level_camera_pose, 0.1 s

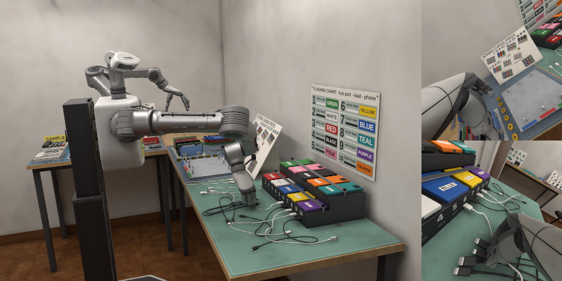R 138 628 1373, 11 98 15, 22 12 -97, 0, tips 18 43 122, 19 60 124, 7 47 80, -11 44 71. L -211 301 1992, 0 100 0, -97 0 -24, 104, tips 9 10 133, 25 -112 135, 6 -113 135, -11 -113 131. Base. Camera 633, -1 24 97, 100 5 0
R534657593511598515522512403000t500500500i500500500m500500500r500500500 L447575748500600500403500476104t500500500i500500500m500500500r500500500 B500500500

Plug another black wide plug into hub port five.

R534658593511598515522513403000t500502499i500498499
